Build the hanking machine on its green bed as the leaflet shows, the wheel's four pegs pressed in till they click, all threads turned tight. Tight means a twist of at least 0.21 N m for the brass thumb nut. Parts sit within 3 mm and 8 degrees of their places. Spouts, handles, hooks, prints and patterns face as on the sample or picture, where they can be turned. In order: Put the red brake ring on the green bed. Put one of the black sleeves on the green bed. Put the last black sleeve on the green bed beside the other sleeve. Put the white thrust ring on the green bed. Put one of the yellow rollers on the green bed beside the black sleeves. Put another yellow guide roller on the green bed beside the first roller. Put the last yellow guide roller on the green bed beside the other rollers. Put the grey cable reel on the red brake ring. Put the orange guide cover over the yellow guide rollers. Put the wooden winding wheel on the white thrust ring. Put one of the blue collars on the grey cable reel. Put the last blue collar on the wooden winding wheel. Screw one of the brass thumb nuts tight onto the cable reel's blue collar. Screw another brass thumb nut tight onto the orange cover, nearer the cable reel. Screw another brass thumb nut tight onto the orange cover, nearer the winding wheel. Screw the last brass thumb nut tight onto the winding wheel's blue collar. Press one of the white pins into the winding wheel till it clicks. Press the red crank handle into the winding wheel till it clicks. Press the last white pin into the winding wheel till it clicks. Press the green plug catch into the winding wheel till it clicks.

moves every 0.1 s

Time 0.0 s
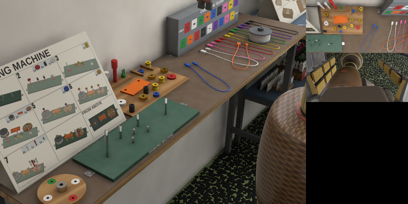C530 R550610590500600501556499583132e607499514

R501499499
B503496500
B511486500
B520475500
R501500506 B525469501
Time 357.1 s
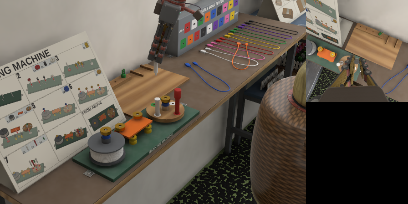C530 R506643566471596505518500598014e593506528

R534495481500498499500
R525499486
R517504491499499499500
R509514496
R503523499
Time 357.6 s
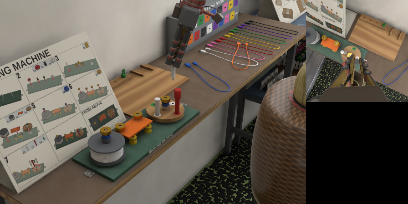C530 R517645560472596504516500599014e601504524

R501528501
R502528500
R503522500
R503514500
R502506500
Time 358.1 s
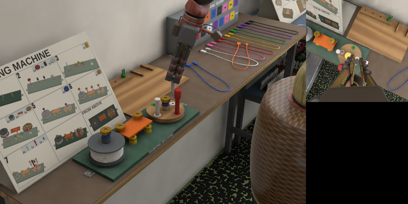C530 R517658560473596504516501599014e592509528

hold
hold
hold
R502502500
R504507500501500501500
R505510500
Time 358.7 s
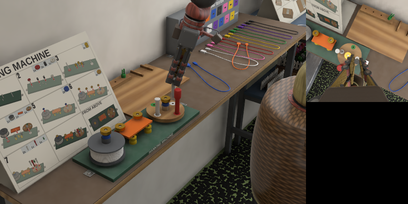C530 R517660560472596504515500599014e591510529

R504509500501500501500
R501506501
R499505500
R498504501
R499504501
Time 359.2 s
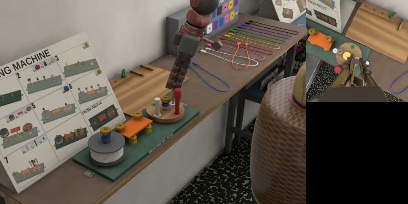C530 R517664560472596505516499599014e589512530

R501504501498500502500e495504506
R503504502497500503500
R504505502
R503505501499500501500
hold
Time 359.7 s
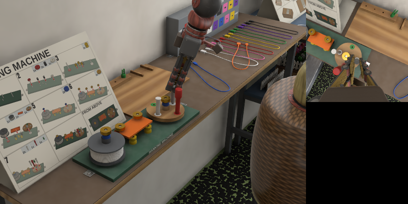C530 R517667561469595502515503599014e589514531

hold
hold
hold
hold
R502505500
R503507500
